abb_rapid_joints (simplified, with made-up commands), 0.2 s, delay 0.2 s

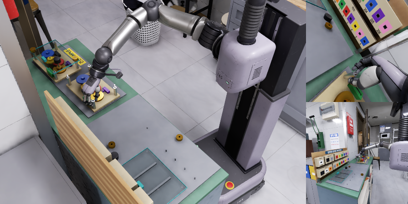R joints 112 60 54 87 -81 -35 2, 588 -268 63, 3 -1 -100, 93 36 3, 18, tips 12 23 104, 20 55 105, 5 54 105, -9 36 47. Torso joints 656. Base. Camera 845 648 1054, -35 -58 -74, -85 52 0
MoveAbsJ [112.2,60.3,53.5,87.5,-81.0,-35.3,2.1], v10, fine, tool0;
g_MoveTo 18.4;
Set_thumb [11.8,23.3,104.2];
Set_index [20.1,54.6,105.2];
Set_middle [5.2,54.1,104.8];
Set_ring [-9.0,35.7,47.5];
Set_torso [656.3];
Set_base [0.0,0.0,0.0];

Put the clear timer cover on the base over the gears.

MoveAbsJ [117.7,54.6,54.6,92.3,-87.0,-40.7,18.1], v200, fine, tool0;
g_MoveTo 22.6;
Set_thumb [12.8,21.7,104.2];
Set_index [20.0,57.8,104.9];
Set_middle [5.2,57.3,104.8];
Set_ring [-8.0,34.3,53.5];
Set_base [0.0,-0.1,0.0];
